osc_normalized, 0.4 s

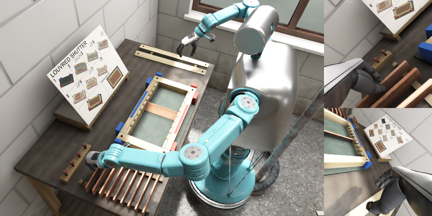R 442 -241 123, 0 0 -100, 86 50 0, 49, tips 15 14 124, 21 79 126, 4 79 125. L 566 551 42, 1 0 -100, -100 0 -1, 4, tips 15 -37 126, 21 -56 126, 4 -56 126. Base. Camera 192 948 1040, 19 -62 -76, -93 -36 7

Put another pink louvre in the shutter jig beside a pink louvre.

[0.000, 0.000, 0.000, 0.000, 0.000, 0.000, -0.04, 0.000, 0.000, 0.000, 0.000, 0.000, 0.000, 0.000, 0.000, 0.000, 0.000, -0.001, 0.077, 0.000, 0.000, 0.000, 1.00, 0.012, -0.112, -0.040, -0.004, 0.039, -0.024, 0.003, 0.041, -0.017, 0.000, 0.000, 0.000]
